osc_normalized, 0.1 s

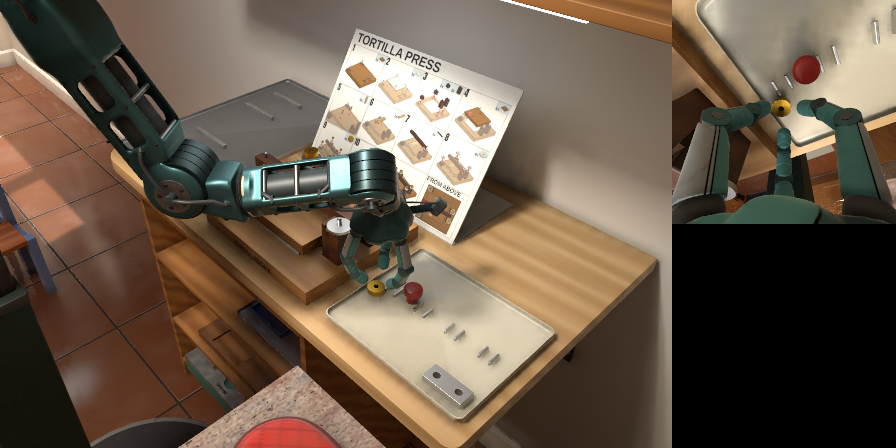R 403 -315 52, 0 0 -100, -90 -44 0, 36, tips 0 -26 152, 23 13 153, -23 13 153. Base. Camera -172 -780 723, 57 55 -61, 69 -72 -1

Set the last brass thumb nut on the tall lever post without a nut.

[0.001, 0.004, -0.031, 0.000, 0.000, 0.000, 0.52, 0.000, 0.000, 0.000, 0.000, 0.000, 0.000, 0.000, 0.000, 0.000, 0.000, 0.000, 0.000]
